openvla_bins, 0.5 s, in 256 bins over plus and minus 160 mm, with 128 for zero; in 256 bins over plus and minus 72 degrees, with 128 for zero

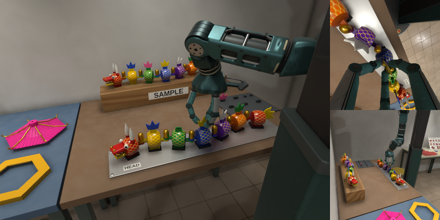R 119 31 584, -7 93 37, -68 23 -70, 22, tips 0 -19 152, 17 10 152, -16 9 153. Base. Camera 1187, -5 -88 -47

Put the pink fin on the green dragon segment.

143 88 139 129 129 126 43 128 127 128 128 128 128 128 128 128 128 128 128
